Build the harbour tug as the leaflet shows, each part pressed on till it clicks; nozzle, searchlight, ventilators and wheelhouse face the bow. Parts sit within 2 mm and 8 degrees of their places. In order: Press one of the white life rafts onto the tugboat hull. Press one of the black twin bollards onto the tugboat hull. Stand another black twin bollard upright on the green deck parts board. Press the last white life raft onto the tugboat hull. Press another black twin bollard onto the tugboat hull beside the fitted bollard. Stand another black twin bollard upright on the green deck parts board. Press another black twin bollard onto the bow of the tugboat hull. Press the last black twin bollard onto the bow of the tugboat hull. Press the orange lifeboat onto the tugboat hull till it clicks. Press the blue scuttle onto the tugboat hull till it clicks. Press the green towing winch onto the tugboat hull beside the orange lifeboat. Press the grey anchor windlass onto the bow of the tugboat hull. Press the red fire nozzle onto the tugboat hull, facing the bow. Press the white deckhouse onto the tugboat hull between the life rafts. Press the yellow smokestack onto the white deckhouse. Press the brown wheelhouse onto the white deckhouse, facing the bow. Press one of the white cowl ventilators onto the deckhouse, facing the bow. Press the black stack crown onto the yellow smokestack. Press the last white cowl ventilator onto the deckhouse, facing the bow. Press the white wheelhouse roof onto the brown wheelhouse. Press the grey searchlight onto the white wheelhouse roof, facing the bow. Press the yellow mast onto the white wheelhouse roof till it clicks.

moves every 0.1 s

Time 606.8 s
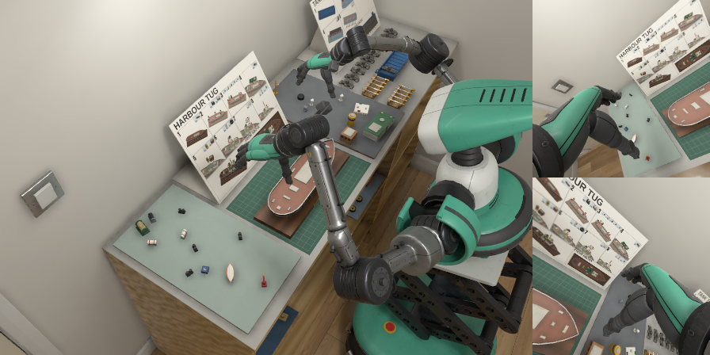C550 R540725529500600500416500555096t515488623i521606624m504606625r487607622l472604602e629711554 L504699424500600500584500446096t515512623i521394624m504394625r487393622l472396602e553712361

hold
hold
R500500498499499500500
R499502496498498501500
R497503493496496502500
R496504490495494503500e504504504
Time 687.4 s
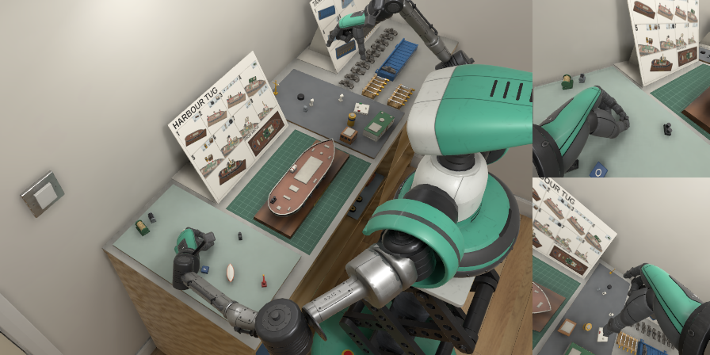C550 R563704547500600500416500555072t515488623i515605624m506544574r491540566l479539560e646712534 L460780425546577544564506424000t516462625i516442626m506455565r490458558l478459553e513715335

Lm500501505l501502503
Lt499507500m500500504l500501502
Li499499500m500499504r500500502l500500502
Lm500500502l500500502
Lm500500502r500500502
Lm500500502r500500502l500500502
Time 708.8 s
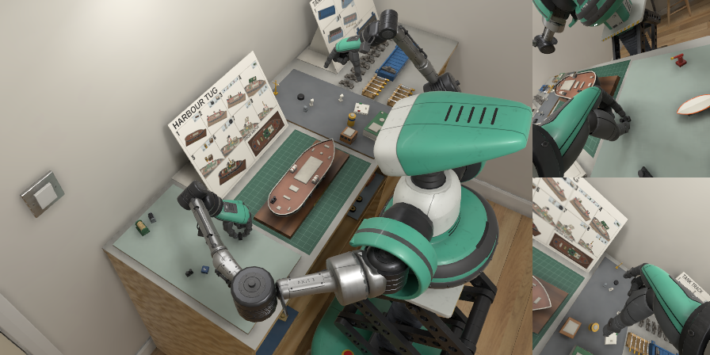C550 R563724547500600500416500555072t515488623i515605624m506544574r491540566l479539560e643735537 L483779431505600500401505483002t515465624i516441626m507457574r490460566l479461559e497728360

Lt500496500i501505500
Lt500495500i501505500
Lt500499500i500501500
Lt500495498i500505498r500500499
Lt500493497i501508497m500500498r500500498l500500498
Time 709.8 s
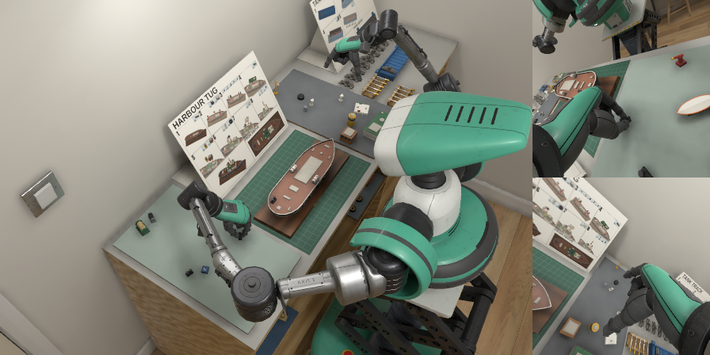C550 R563724547500600500416500555072t515488623i515605624m506544574r491540566l479539560e643735537 L483779431505600500401505483000t515462624i516445625m507457569r490460561l479460556e497728360

L501486500500501500500m500500497r500499498
L508475504500507500500
L518466508500514500500e497486511
L531464514500521500500e497485517
L542469519500525500500m500499500r499499499l500500499e497487524
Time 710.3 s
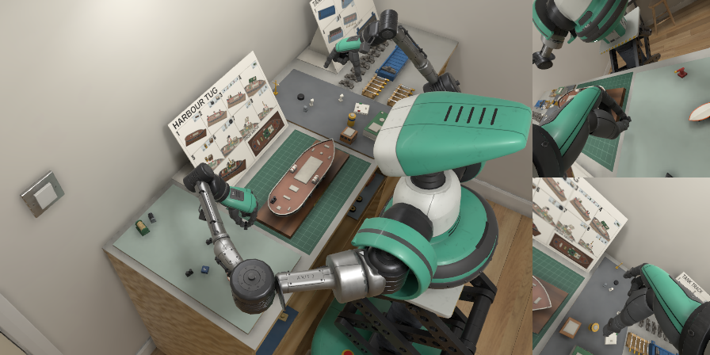C550 R563724547500600500416500555072t515488623i515605624m506544574r491540566l479539560e643735537 L490767434504600499400504501000t515462624i516445625m507457567r490459560l479460554e496723363

L549478522500528500500t501492498i501508498m500499499e497492530
L551486523500528500500t501494498i501506498r500499498l500499499e498495534
L548494521499525500500t501492498i501508497e500499534
L542500518500521499500t501491498i502509497m500500498l500499499e501500531
L532507513500514499500t501491497r500499498l500500498
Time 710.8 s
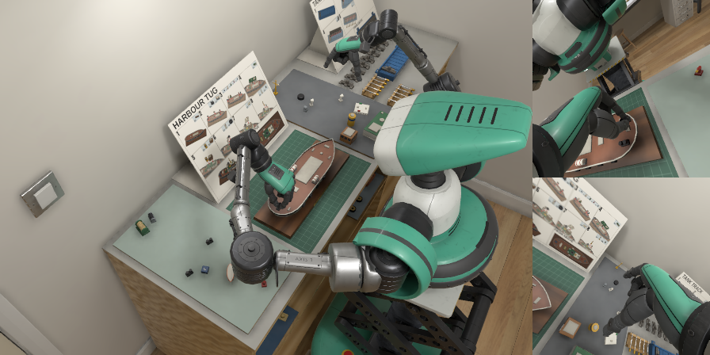C550 R563724547500600500416500555072t515488623i515605624m506544574r491540566l479539560e643735537 L514760445503600497411504545000t515462624i516446625m507455565r490458558l478459553e496721379

L519511508500508499500
L509508503m500500499
L503504501500501500500t501495499i500506498
Lm500500501r500500501l501500501
Lt501494498
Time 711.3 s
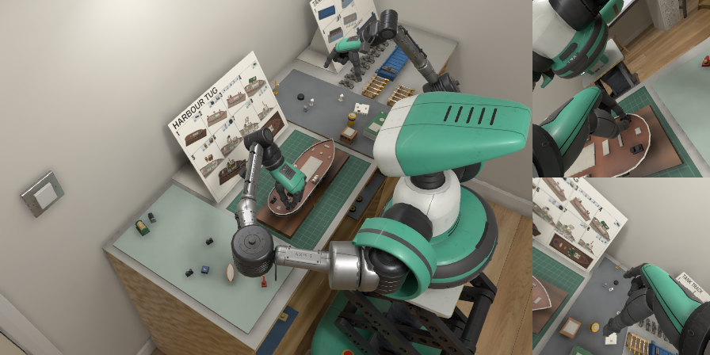C550 R563724547500600500416500555072t515488623i515605624m506544574r491540566l479539560e643735538 L519764447503600497414504551000t515462625i516446626m507456564r490457556l478459551e496722383

Li501505498m500500502r500501502
hold
hold
hold
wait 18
L499501499500499498500
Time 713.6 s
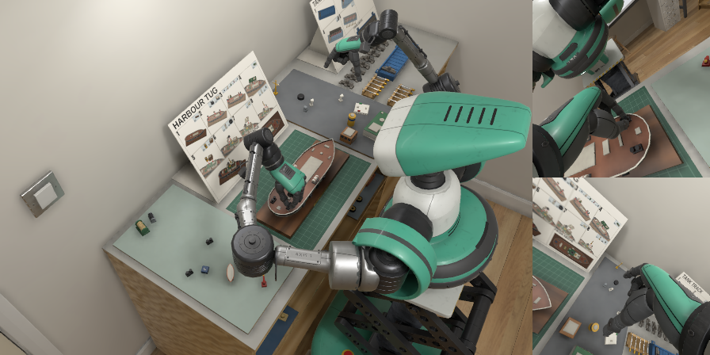C550 R563724547500600500416500555072t515488623i515605624m506544574r491540566l479539560e643735538 L519764447503600497414504551000t515461624i516445625m507455566r490458558l479459552e496722383

L499502499500498497500
L499503499500498497500
L500503500
L501504500
L501505500
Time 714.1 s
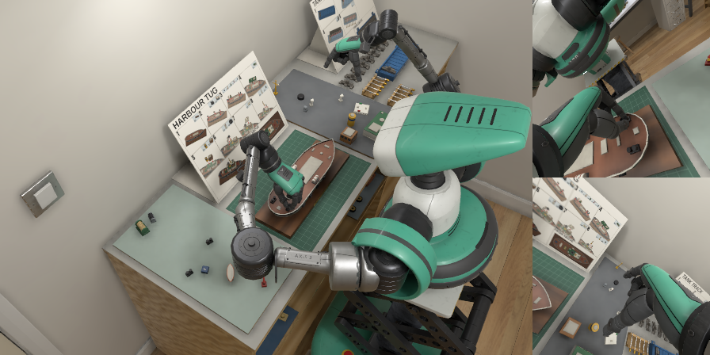C550 R563724547500600500416500555072t515488623i515605624m506544574r491540566l479539560e643735538 L519765447507600497413507549000t515461624i516445626m507455566r490458558l479459552e496724382

L500506500i501507498l500500501
L500507500t501494498
L500509500t501493498i501509497m500500499r499499499l500500499
L500511500t501494498i501507497l500500499
hold
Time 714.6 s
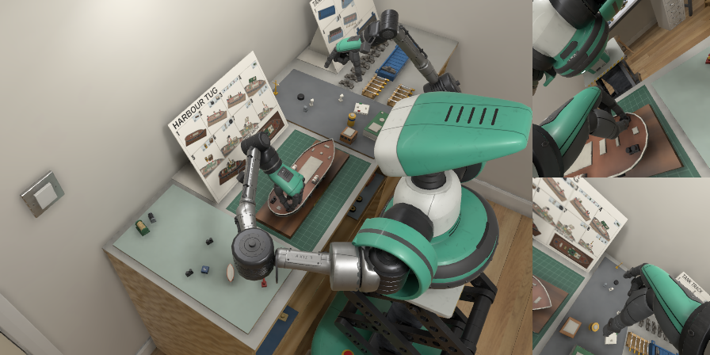C550 R563724547500600500416500555072t515488623i515605624m506544574r491540566l479539560e643735537 L519766447506600497413507549000t515461624i516446625m507455565r490457558l478459552e496724382

Lt500493498m500500501r500501501l500501501
L499510499i501507498m500501502r500501502l501501502
hold
Lt501494499i501506499
L500507500t500498499i500503499m500499500l500500499
L500504500t500501500i500500499m500499499r500500499
L500501500i500499500
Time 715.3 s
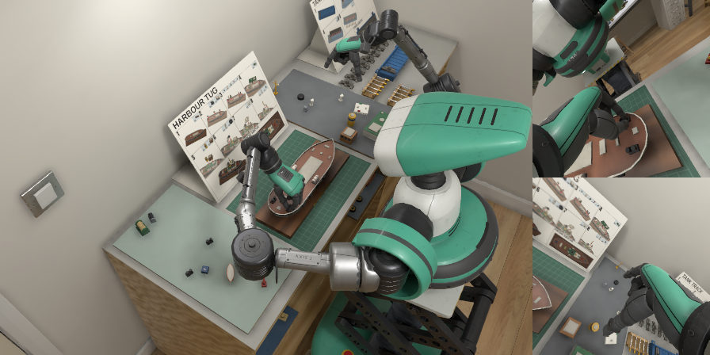C550 R563724547500600500416500555072t515488623i515605624m506544574r491540566l479539560e643735537 L519766447507600497413507549000t515462624i516445625m507455566r490459559l478460553e496725382

L500499500t500502500i500498500
L500498500t500503500i500498500
L500498499t500505500i499495499
L499493499t500511501i499487500m500500502r500500502l500500502
L497488498t500513500i499486500r500500504e500491498
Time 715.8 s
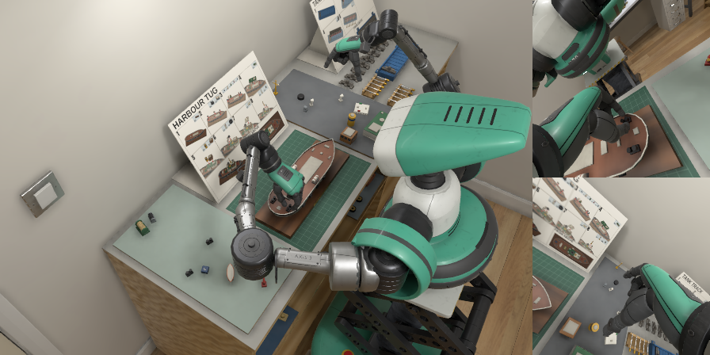C550 R563724547500600500416500555072t515488623i515605624m506544574r491540566l479539560e643735538 L519764447507600497413507549009t515470624i515435625m507455567r490459560l478460554e496724382

L490486493500497501500m500502505l501501505
L480488487500493501500t500505500r500499503l501501504
L467491478500487501500m499500505r500500502l501501504
L455494471500481501500m499499504r500500502
L448498466499476501500e502497458
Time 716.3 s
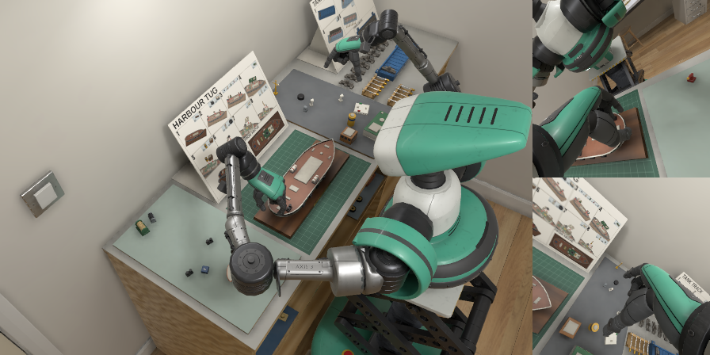C550 R563724547500600500416500555072t515488623i515605624m506544574r491540566l479539560e643735537 L503759437506600498405506530020t515477624i515428625m506456574r490459564l479461559e496721371

L446501464499473501500r500501501e504497460
L446503465500471501500r500501501e506499463
L447505466500470501500e507501467
L447506466499470501500r500501501e507501473
L447508466499470500500e506502479
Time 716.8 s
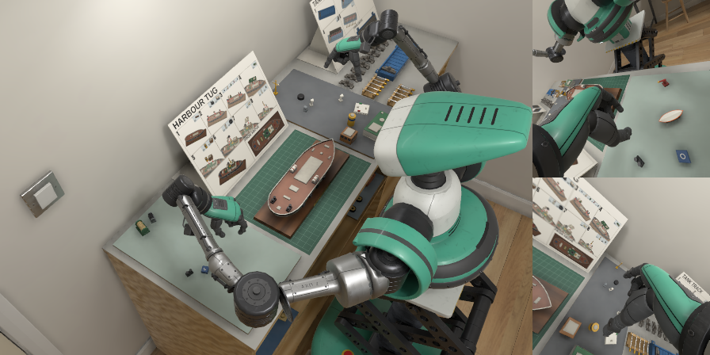C550 R563724547500600500416500555072t515488623i515605624m506544574r491540566l479539560e643735537 L476761419505600501403505478020t515477624i515428625m506456574r490460566l479461559e499721354

L447510466500470500500e505503484
L448513466500471501500e504502488
L453516469499475501500
L461519474499480501500
L473519482499486501500
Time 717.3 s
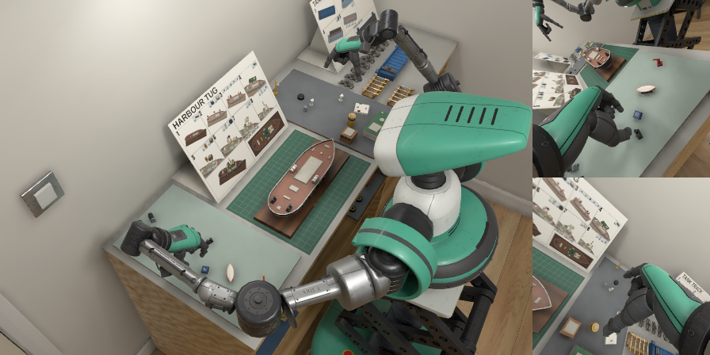C550 R563724547500600500416500555072t515488623i515605624m506544574r491540566l479539560e643735537 L454768404505600502420506440020t515477624i515428625m506456574r490460566l479461559e500723349

L484518490500492501500
L493512497500497501500
L498505500500499501500
hold
hold
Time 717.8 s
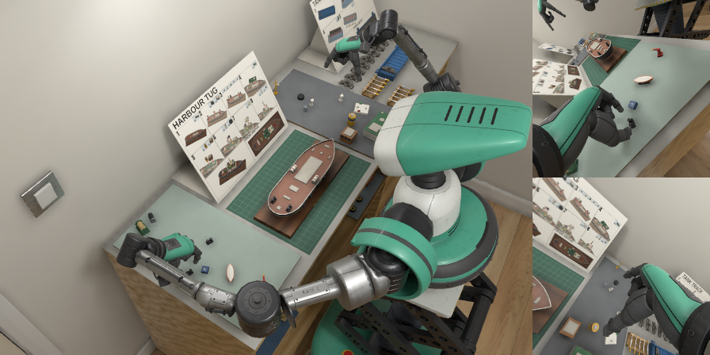C550 R563724547500600500416500555072t515488623i515605624m506544574r491540566l479539560e643735537 L450773401504600503425505434020t515477624i515428625m506456574r490460566l479461559e500725350

L500499500
L500500499t501497500i500502500
L500504499t501495500i500503500
L500509498t500496500
L500512499t500496500i500503500
L500511499500499500500t500497500i500503500
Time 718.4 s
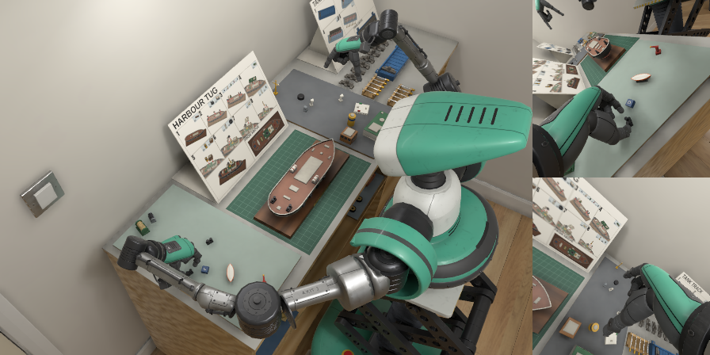C550 R563724547500600500416500555072t515488623i515605624m506544574r491540566l479539560e643735537 L450776401504600503425505434014t515473624i515431625m506456574r490460566l479461559e500726350

L501509499t500497500i500503500
L501506499t500497500i500503500
Lt500497500i500503500
Lt500497500i500503500
Lt500497500i500503500
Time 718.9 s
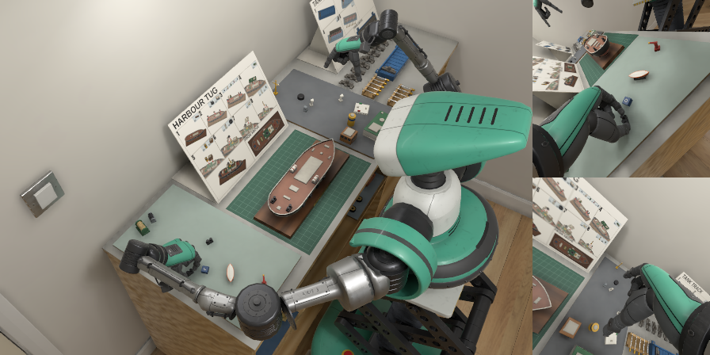C550 R563724547500600500416500555072t515488623i515605624m506544574r491540566l479539560e643735537 L450779401504600503425505434008t515468624i516435625m506456574r490460566l479461559e500727349

Lt500497500i500503500
Lt500496500i500504500
Lt500497499i500503499
Lt500493498i500507498m500500497r500500497l500499498
Lt500490496i501510496l501500497
Lm500500497r500500497l501500497
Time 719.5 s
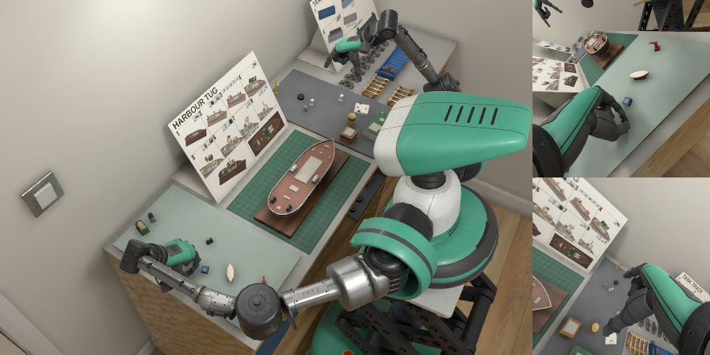C550 R563724547500600500416500555072t515488623i515605624m506544574r491540566l479539560e643735537 L450779401504600503425505434004t515466624i515437625m506456572r490460564l479461558e500727349

Lt501489496i502510497m500500497r500500497l501500497
L500499500t501494498i501505499m500500497r500500497
L502492502t501494499m500500497r500500497l500500498
L505483506m500500497r500500497l500500498
L515475517500499500500m500500497r500499498l500499498
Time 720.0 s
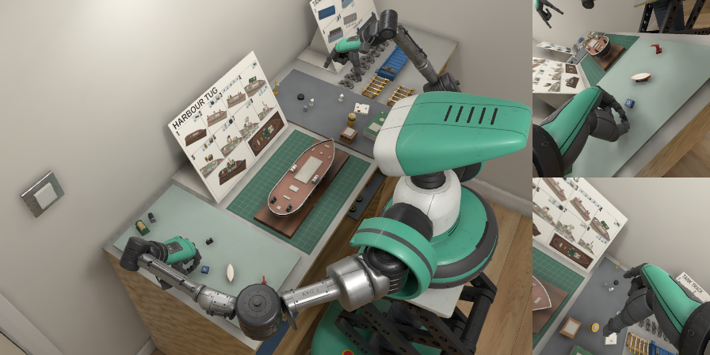C550 R563724547500600500416500555072t515488623i515605624m506544574r491540566l479539560e643735537 L450776402504600503425505434004t515466624i516437625m506456568r490460560l479461554e500726349

L526473530500498500500e503490490
L537474541500497500500m500500497r500499499l500499499e503490490
L543477547500497500500t501492498i501508498r500499499l500499499e502493494
L545482550500496500500t501491497i501509498m500499498e500496500
L546485552501496500500t501489496i501511497r500499499l500499499e498496505
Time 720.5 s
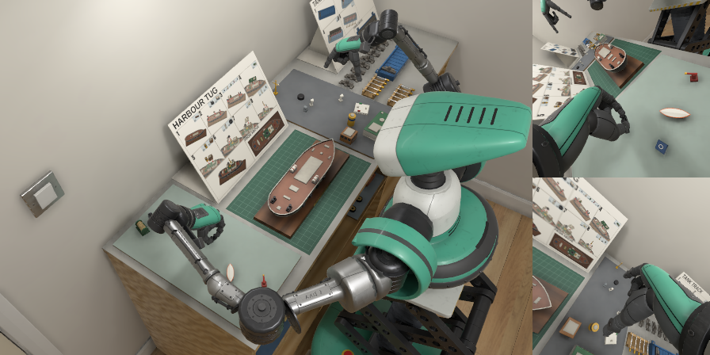C550 R563724547500600500416500555072t515488623i515605624m506544574r491540566l479539560e643735537 L468764422503600502428504430004t515465624i516437625m506456564r490459558l478459552e501722345

L547487553501496499500t501488496i501512496r499499499l500499499e496497510
L547489553501496499500t501487496i502514496m500500499e494497516
L546491553501496500500i502515495r499499499e493497520
L546492553501496500500t501486495r500499499e493496524
L547495552501495500500e493496528
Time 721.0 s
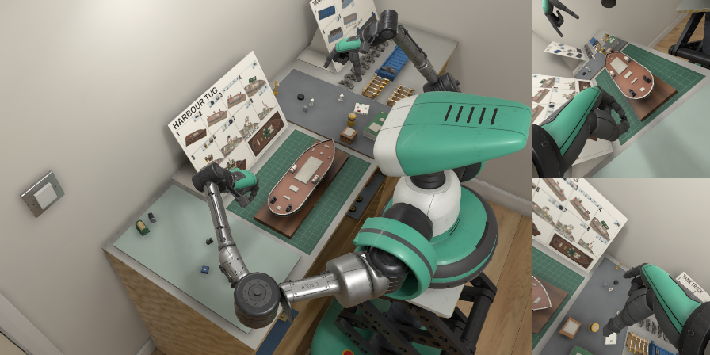C550 R563724547500600500416500555072t515488623i515605624m506544574r491540566l479539560e643735537 L491759449503600502433503425003t515465624i515438625m506455563r490458557l478458551e498720354

L547494553501495500500e493495534
L548496553501496500500e494494539
L548497554501496500500e496494542
L547498554501496500500e499492546
L547500553501496500500e502492549
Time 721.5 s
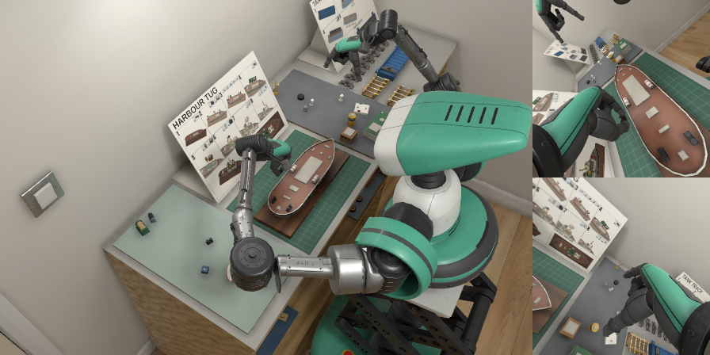C550 R563724547500600500416500555072t515488623i515605624m506544574r491540566l479539560e643734537 L513757473502600502439503421003t515464624i515438625m506455563r490457556l478458551e496716374

L547502553501496500500e506492552
L546505552501496500500e510493553
L541507547501497500500e512496548
L535511540501497500500e513500541
L525512528e510503528
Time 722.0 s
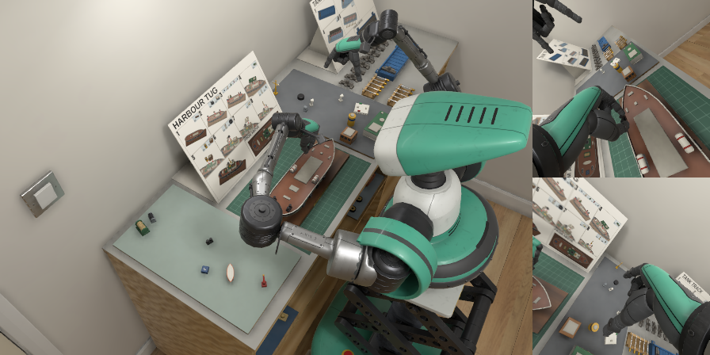C550 R563724547500600500416500555072t515488623i515605624m506544574r491540566l479539560e643735537 L536760500502600502444503417003t515464624i515438625m506455563r490457556l478458551e501714399

L515513517e507504517
L506510508501499500500
Lt501491497i502509497
Lt500495499i501505499
Lm500500501
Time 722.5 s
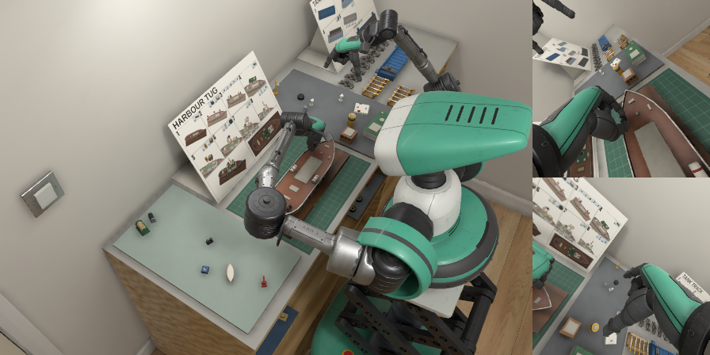C550 R563724547500600500416500555072t515488623i515605624m506544574r491540566l479539560e643734537 L540764505502600503445503417004t515465624i516438625m506455563r490457556l478458551e503715404

hold
Lr500500501
hold
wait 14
Lt502494498m500500501l501501501
hold
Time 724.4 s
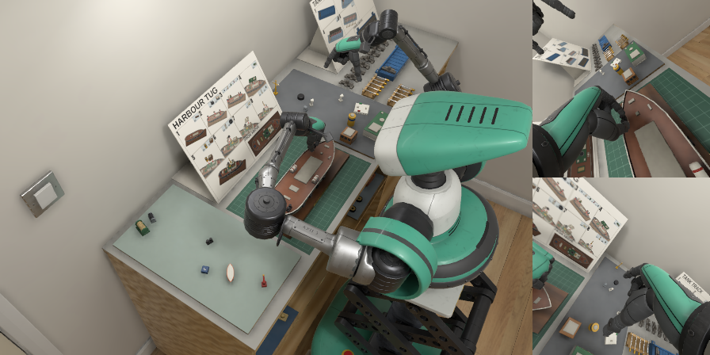C550 R563724547500600500416500555072t515488623i515605624m506544574r491540566l479539560e643734537 L540764505502600503445504417004t515465624i516437625m506455564r490457557l478459552e502715404

hold
hold
hold
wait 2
L501500500498497499500
L501501500497494499500
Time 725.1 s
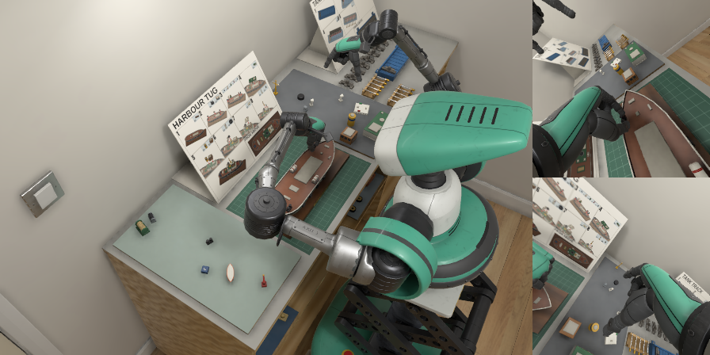C550 R563724547500600500416500555072t515488623i515605624m506544574r491540566l479539560e643734537 L540764505502600502446503416004t516465624i516437625m506455564r490457557l479459552e503715404

L501503500
L500504499t499494498
L500505499
L500505500
L500506500
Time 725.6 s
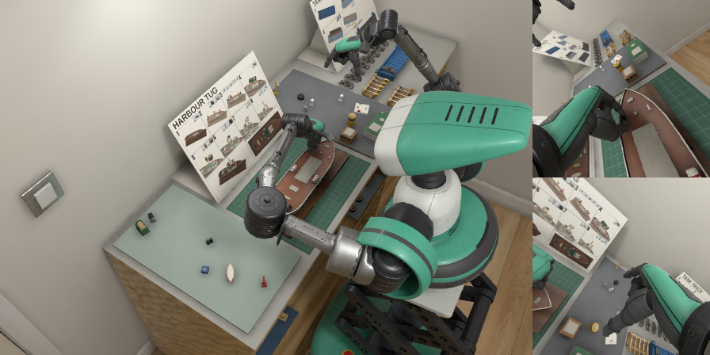C550 R563724547500600500416500555072t515488623i515605624m506544574r491540566l479539560e643734537 L540766505503600501449502414004t515465624i516437625m506455564r490457557l479459552e503715404

L500507500t502494499i501508498
L500509500t502492498i501509498m500500499r500500499
L500510500t502493498i501507498l500499499
L500510499t501493498i500506498m500500501r500500501l500500501
Lm500501503r500501502
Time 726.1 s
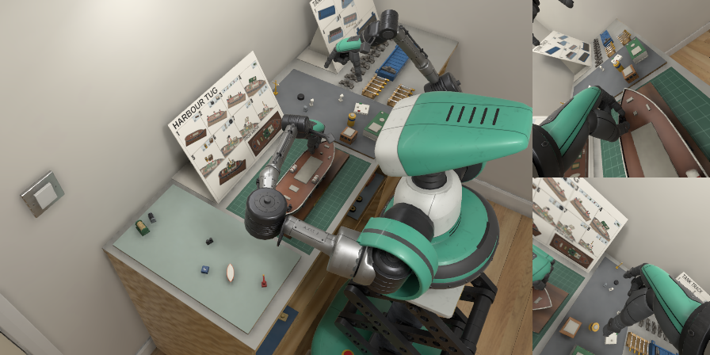C550 R563723547500600500416500555072t515488623i515605624m506544574r491540566l479539560e644734537 L540767505503600501449503414005t515466624i516437625m506455564r490458557l478458552e503715404

Ll500501502
Lm500500503r500501502l501501502
Lm500500502
L500508500
L499504500
L499500500
